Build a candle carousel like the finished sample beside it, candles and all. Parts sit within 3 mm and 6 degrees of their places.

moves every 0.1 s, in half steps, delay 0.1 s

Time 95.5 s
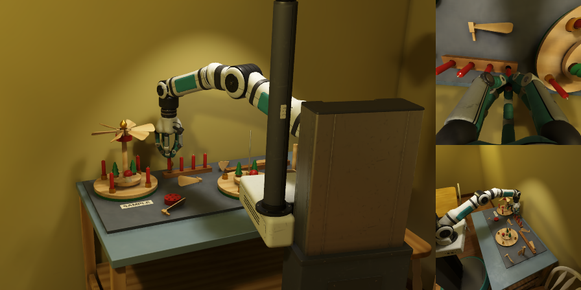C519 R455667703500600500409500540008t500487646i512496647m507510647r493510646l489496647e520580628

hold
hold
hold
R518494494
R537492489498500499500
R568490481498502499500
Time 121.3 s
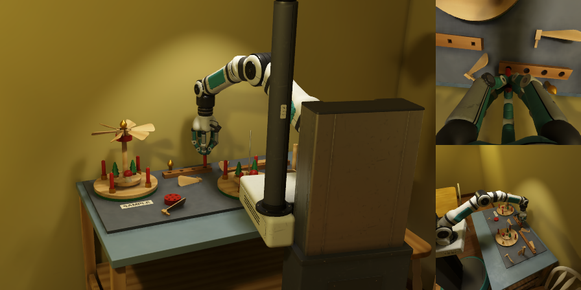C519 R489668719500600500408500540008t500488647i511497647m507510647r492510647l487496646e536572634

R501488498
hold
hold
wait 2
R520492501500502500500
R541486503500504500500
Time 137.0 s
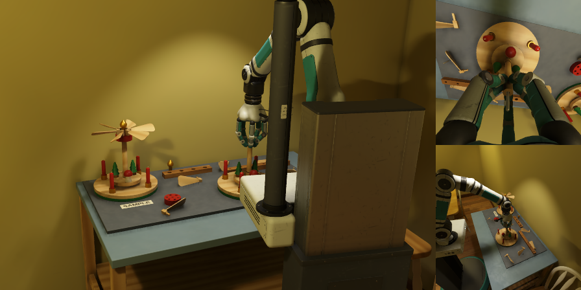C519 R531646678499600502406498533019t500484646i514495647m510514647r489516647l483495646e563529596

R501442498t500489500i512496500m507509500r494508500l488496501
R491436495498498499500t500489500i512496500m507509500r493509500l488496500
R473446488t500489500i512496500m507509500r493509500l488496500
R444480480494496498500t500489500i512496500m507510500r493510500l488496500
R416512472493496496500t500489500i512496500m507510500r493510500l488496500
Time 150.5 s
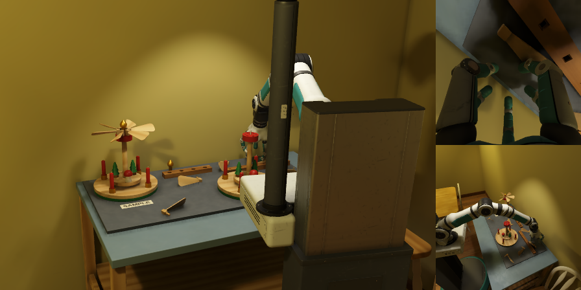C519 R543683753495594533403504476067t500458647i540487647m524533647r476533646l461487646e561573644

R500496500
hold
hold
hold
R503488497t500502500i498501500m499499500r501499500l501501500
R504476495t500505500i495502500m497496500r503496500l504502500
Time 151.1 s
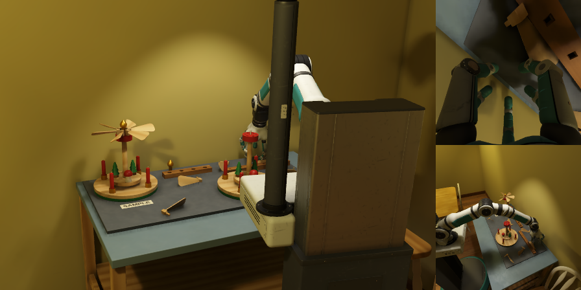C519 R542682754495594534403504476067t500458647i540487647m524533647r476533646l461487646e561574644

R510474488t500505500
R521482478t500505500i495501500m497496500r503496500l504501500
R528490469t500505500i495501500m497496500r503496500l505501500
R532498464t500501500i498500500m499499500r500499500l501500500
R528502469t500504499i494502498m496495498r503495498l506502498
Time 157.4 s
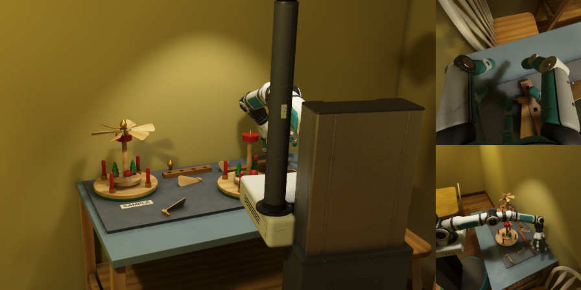C519 R573677752561579507443550434085t500449646i548484646m530541647r470541647l451484647e555601651

R505508491
R506502487
R506498487
R507498485
R507498485
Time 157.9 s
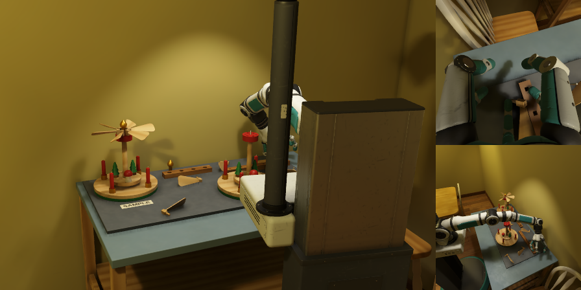C519 R573680750561579507443550435085t500449646i548484646m530541647r470541647l451484647e556599651

R506498487
R506498489
R505498491
hold
R503496497
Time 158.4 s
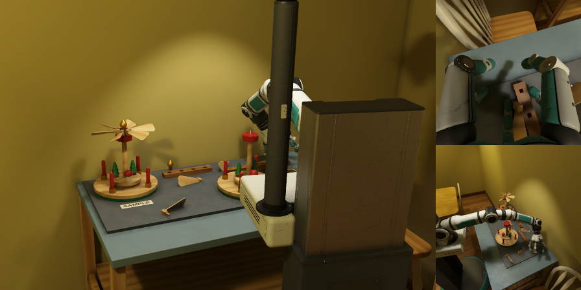C519 R575680747561579507443550435085t500449646i548484646m530541647r470541647l451484647e556593650

hold
hold
hold
R500496500t500503500i497501500m498497500r503497500l504501500
R499492504t500507500i493502500m496494500r505494500l507502500
R498478506t500510500i490503500m497496500r504496500l510503500
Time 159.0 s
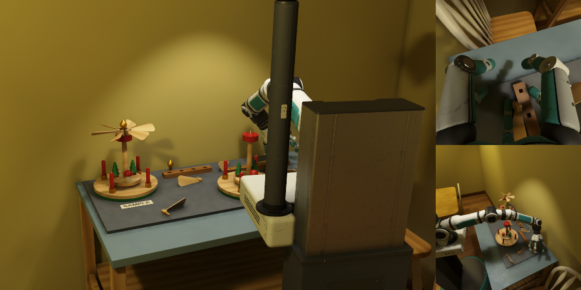C519 R574680748561579507443550434083t500451646i547485646m529540647r471540647l453485647e556593650

R498464506500500503500t500505500i495501500m497496500r503495500l505502500
R496456502502506510500t500504500i495502500m497496500r503496500l505502500
R497458495503514521500t500503499i496501499m496495498r504494498l504502498
R494474485505528541500t500501500i499501500m499499500r501499500l502500500
R492492478508540556500t500501500i498501500m498498500r502498500l502501500
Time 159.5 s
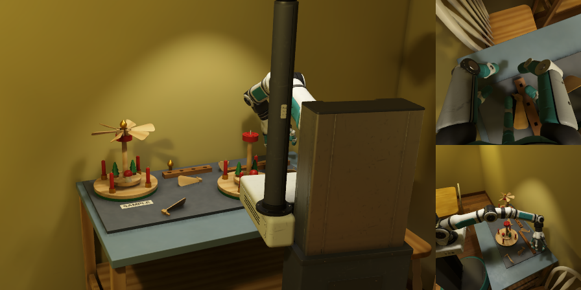C519 R573671748552585505433544440065t500460646i538487646m524533646r476532646l462488646e558589649

R489502475507546563500t500504500i494502499m496495499r504495499l506502499
R488504477507546563500t500501500i499500500m499499500r501499500l501500500
R491504482505538551500t500499500i501499500r499501500l499499500
R495500488503528534500i503499501
R495500493500514518500
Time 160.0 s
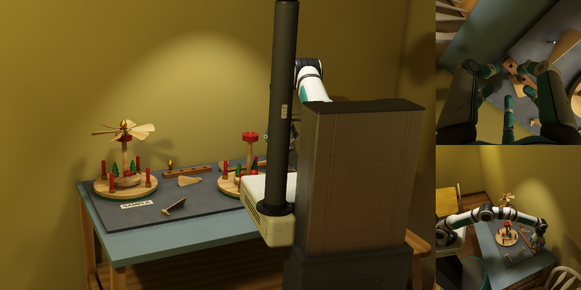C519 R568672743505600500404505474062t500460646i537488646m523531646r478531646l464488646e569577647

Rm501501500
hold
hold
R503498497
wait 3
R498510496502504501500t500503500i496501500m498498500r502497500l502501500
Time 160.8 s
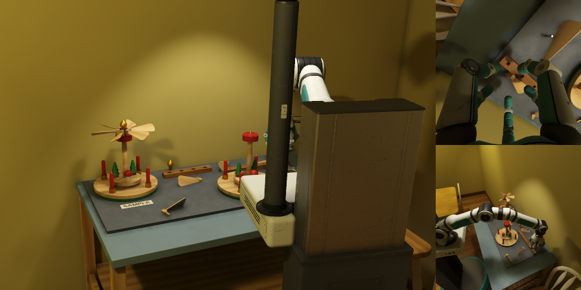C519 R568672743500600500403500477064t500460646i538488647m524533646r477532646l463487646e571576646

R495522493503508500500t500504500i495502500m497496500r503496500l504502500
R494534492501510498500t500504500i495502500
R494540492500510500500t500504500i495502500m497496500r503496500l504501500
R495536493500508500500t500504500i495502500m497496500r503496500l504501500
R498520496t500504500i495502500r503496500l504501500
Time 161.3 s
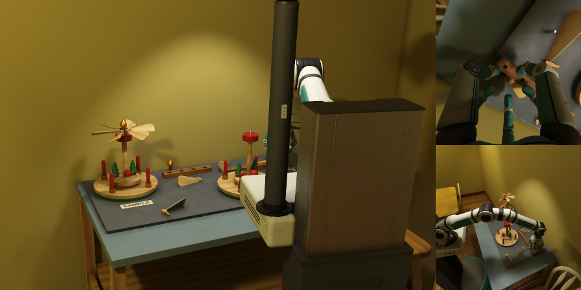C519 R566680741500600500401500484055t500464646i533489647m521529646r480528646l466489646e571577647

R500508497t500504500i495502500m497496500r503496500l504501500
Rt500504500i495501500m497496500r503496500l504501500
Rt500504500i495501500m497496500r503496500l504501500
Rt500504500i495501500m497496500r503496500l504502500
R498498499t500504500i499500499m497496500r503496500l504502500
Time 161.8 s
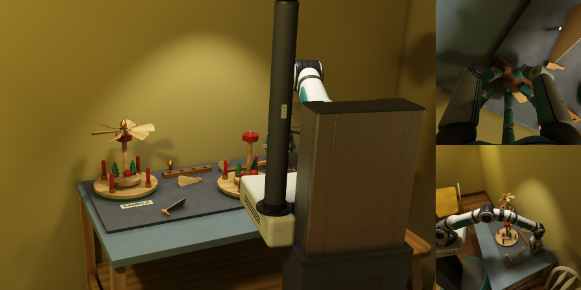C519 R566683741500600500401500485042t500470646i527491647m517523646r484523647l472490646e570579647

Rt500504500m497496500r503496500l504502500
Rt500504500m497496500r504496500l504501500
Rt500504500m497496500r504496499l504501500
Rt500504500m497496500r504495499l504501500
R500498497t500504500i499501499m497496500r505495499l504501500
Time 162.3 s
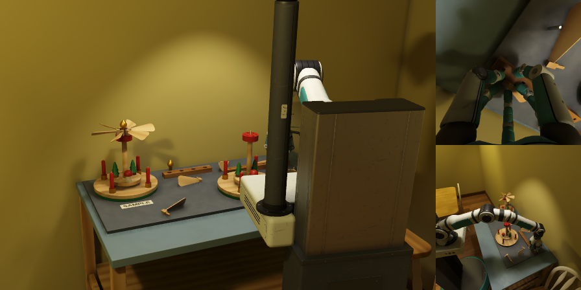C519 R566683741500600501401500485030t500476646i528490647m513518647r486518647l477493646e570579647

Rt500504500m497496499r505495499l504501500
Rt500504500m496495499r505495499l504501500
Rt500504500i501500500m496495499r506494498l504502500
Rt500504500m495496499l505502500
Rt500504500m495496499r507495498l505502500
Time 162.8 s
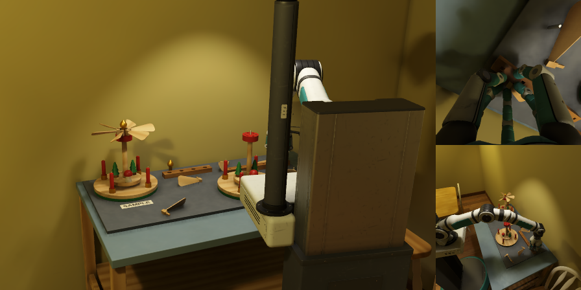C519 R565683741500600501401500485020t500482646i527491646m512513647r486514648l482494647e570578647

Rt500504500m494496499r508495498l505501500
Rt500504500m494496499r508495498l500500499
R503498497t500499500m493495498r508494498
R503492497m495498498r509494497
R503482497r510493498
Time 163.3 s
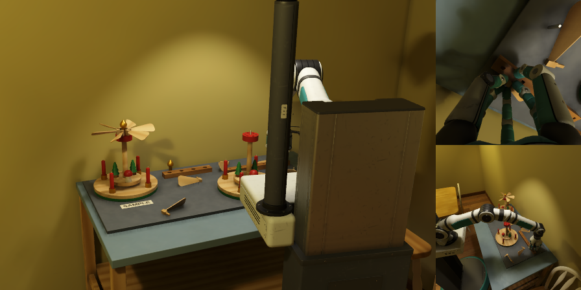C519 R565682741500600501401500485015t500486647i527491646m510510649r487512649l485496647e570578647

R503466497t500501500m496499498r511492500
R501454496t500502499i499500500m493497497r511492498l501500500
R500458497t500505497i494502498m491493495r510492491l506502497
R501472498t500508496i489503496m488490493r512488487l511503495
R501486498t500508496i489504495m487490492r513489486l511504494
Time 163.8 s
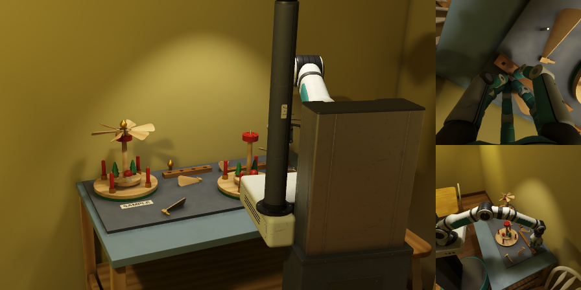C519 R565674741500600501401500485009t500486646i526492646m511506647r491506652l485495646e570574645

Rm488495494
hold
Ri496502498
hold
Rt500498501i504500502m494504501r507493495l500499501
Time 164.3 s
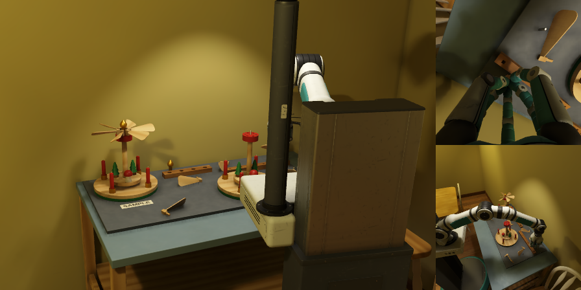C519 R565673741500600501401500485004t500490644i519493643m508499644r491509649l490497644e570573645

Rm495505501
Rm495505500
Rl501501499
Rm494504500l501501499
hold
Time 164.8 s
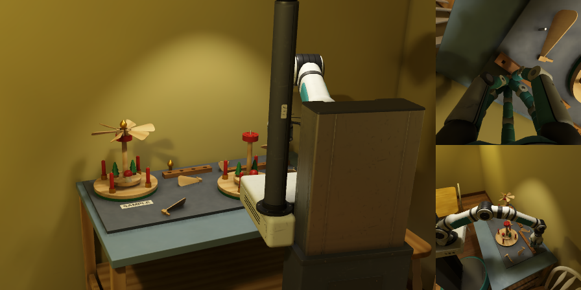C519 R565673741500600501401500485006t500488645i523493645m508500644r492510649l488496645e570573645

hold
hold
hold
hold
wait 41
R499498504
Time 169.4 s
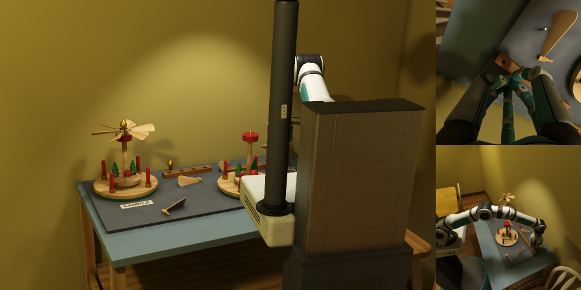C519 R565673741500600501401500485006t500488645i523493645m508499644r491510649l488496645e570573645

R497496510
R493496515
R491494521
R490494525
R491494524
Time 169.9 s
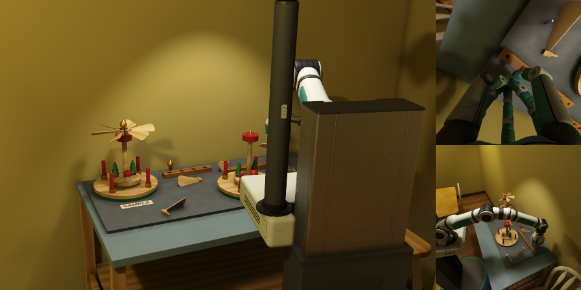C519 R564672745500600500401500485006t500488645i523493645m508499644r491510649l488496645e569578647

R492496516
R495496509
R499496504
R500498500
hold
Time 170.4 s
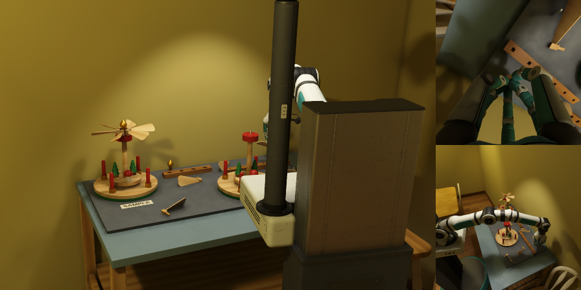C519 R562672749500600500401500485006t500488645i523493645m508499644r491510649l488496645e569585650

hold
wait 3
R501492498
R501484498
R503472497
R501462496
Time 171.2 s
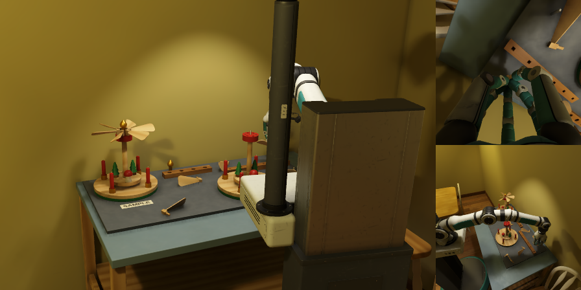C519 R562670749500600501401500485006t500488645i523493645m508499644r491510649l488496645e569584649

R491458492500506500500
R478460489500512500500
R457468480500522500500
R438476472499532502500
R422482466500542500500
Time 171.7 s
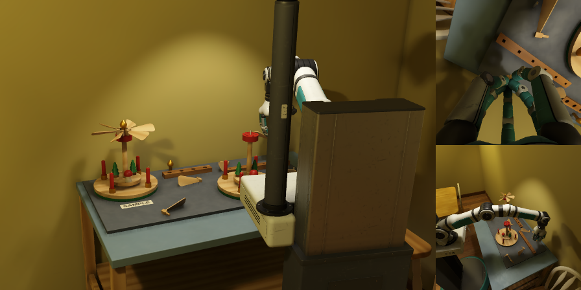C519 R555660746500600501400500498006t500488645i523493645m508499644r491510649l488496645e566578647

R413488461500548500500
R407490459500550500500
R408490460499550502500
R409490459499550502500
R411490457499550502500
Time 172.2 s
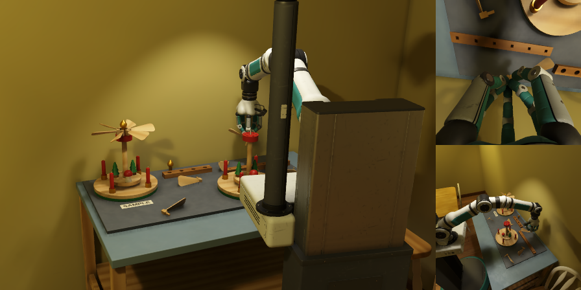C519 R530658737500600500409500542006t500488645i523493645m508499644r491510649l488496645e556569641

R413492451500550500500
R417494447500550500500
R421494442500552503500
R423496439499554502500
R425496437500554500500
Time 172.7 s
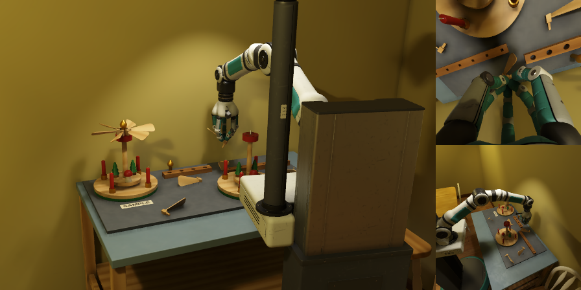C519 R507656723500600500439500579006t500488645i523493645m508499644r491510649l488496645e546563634

R424498435500554500500
R427498432499554502500
R431498433499554502500
R442500429499550502500
R454502423500548500500
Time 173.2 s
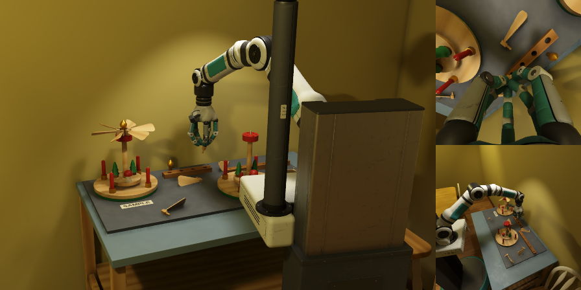C519 R486657705501600500484500599006t500488645i523493645m508499644r491510649l488496645e538558625

R470506418500546500500
R482508412500542503500
R487510409499540502500
R490510409499542502500
R489510410500542500500
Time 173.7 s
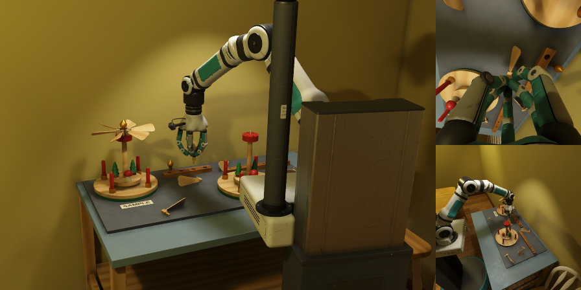C519 R479659682500600500525500597006t500488645i523493645m508499644r491510649l488496645e536548614

R490508411500540500500
R491508417499536502500
R493508427499532502500
R495506446498524499500
R497502466498514499500
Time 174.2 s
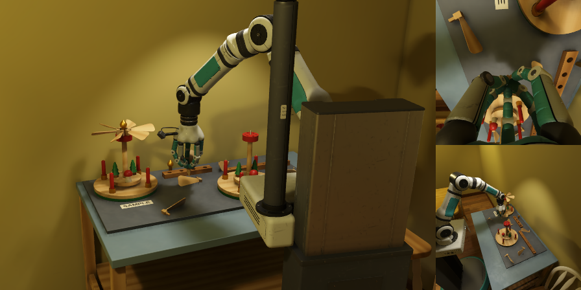C519 R476662661500600500556500583006t500488645i523493645m508499644r491510649l488496645e536541603

R500500484499506502500
hold
hold
R503496500500500500500
hold
R501498498
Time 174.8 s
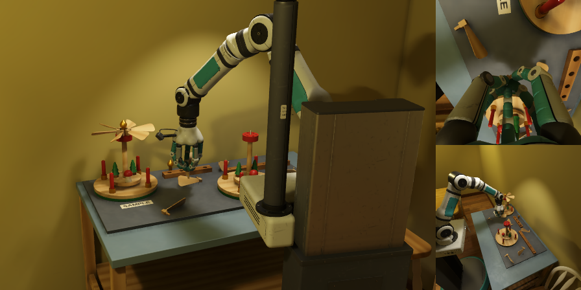C519 R475663658500600499560501580006t500488645i523493645m508499644r491510649l488496645e536540601

hold
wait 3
R503500500493510499500
R503504503484520500500
R503512505473536501500
R505516504462550499500
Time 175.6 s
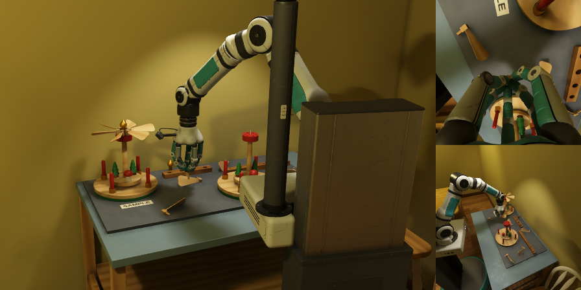C519 R475664658499600491568507573006t500488645i523493645m508499644r491510649l488496645e535541604

R506518505456556500500
R508520506456558500500
R508520506453560500500
R506520505453560500500
R508520506453560500500
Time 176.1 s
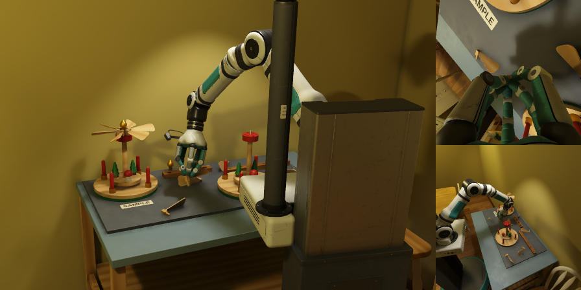C519 R476669659485588455594527520006t500488645i523493645m508499644r491510649l488496645e534553618

R509520505455560501500
R507522504457556501500
R506522502462550499500
R506524502473534498500
R506526499484520500500
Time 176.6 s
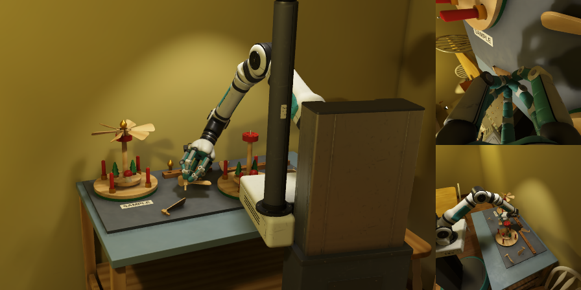C519 R477675660457567439590522462006t500488645i523493645m508499644r491510649l488496645e539563631

R503528497
R501526498
R503520500
R503512500
hold
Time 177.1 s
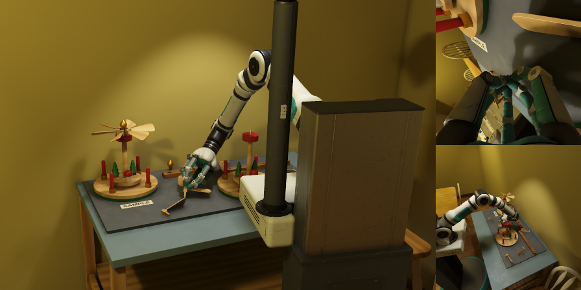C519 R477682660454564439587521456006t500488645i523493645m508499644r491510649l488496645e539569634

hold
R503498497500502500500
hold
hold
hold
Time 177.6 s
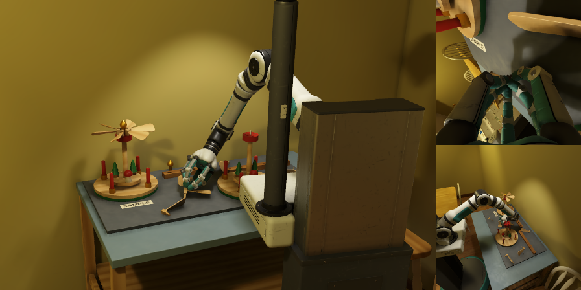C519 R477682660454564439587521455006t500488645i523493645m508499644r491510649l488496645e539569634

R502496501m498502500
Rt500496501i501500501m501507502r503498496l497499500
Rt500488501i503499501m507515503r496508498l490497501
R503496497t500486501i504499501m509519502r490515499l486496501
Rt500488501i503499501m510519502r492513498l488496501
Rm504513501r494508499
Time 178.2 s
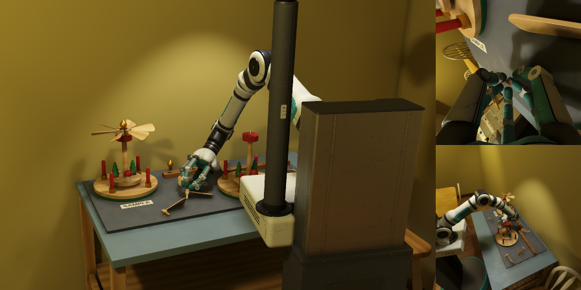C519 R477682660454564439587521455021t500479646i525492646m513510646r489515647l481494646e539569634

hold
hold
Rm499501500
hold
R503498500
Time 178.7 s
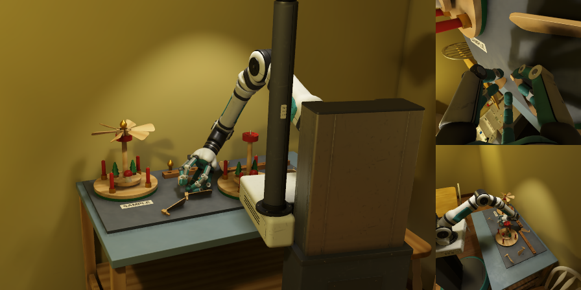C519 R477682660454564439587521455040t500472647i526492647m517522647r483523646l474491646e539569634

hold
R503494500
R503490503
R505486504
R506482505
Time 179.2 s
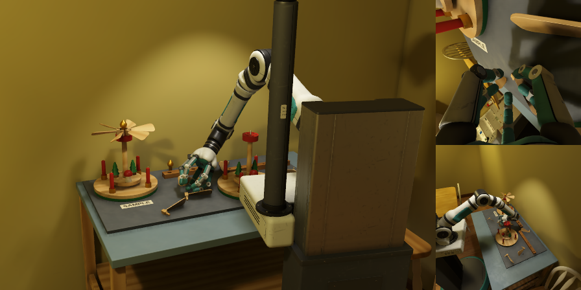C519 R477681660453564439587521455040t500472647i526492647m516523647r483523646l474491646e539568634

R509474508
R513464513
R513452513
R508444509
R493438496
